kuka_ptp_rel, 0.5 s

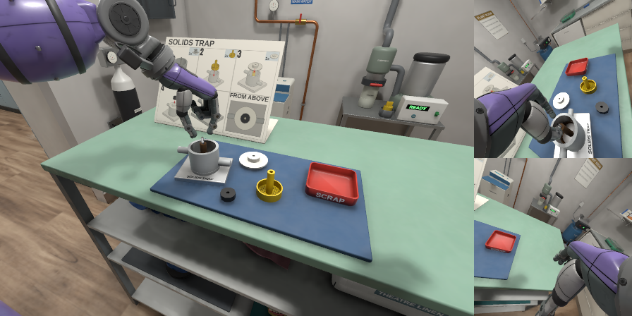R joints 162 49 -77 131 -81 115 -76, 388 -161 217, 0 0 -100, 91 -42 0, 96, tips 15 -12 123, 21 106 124, 4 106 125, -13 107 122. L joints -16 117 61 96 118 -59 -18, 556 258 121, 0 0 -100, -71 70 0, 11, tips 16 -28 125, 15 -65 126, 7 -44 74, -10 -40 66. Torso joints 285. Head 22 34. Camera 204 33 325, 77 31 -56, 38 -93 0

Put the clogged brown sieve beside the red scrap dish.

L: PTP_REL {A1 -2.17, A2 -1.08, A3 -1.70, A4 2.23, A5 -1.84, A6 3.88, A7 0.03}
L: GRIP(2.4)
L: SET_thumb({thumb_x -0.8, thumb_y -4.9, thumb_z 0.0})
L: SET_index({index_x 0.9, index_y 6.4, index_z 0.1})
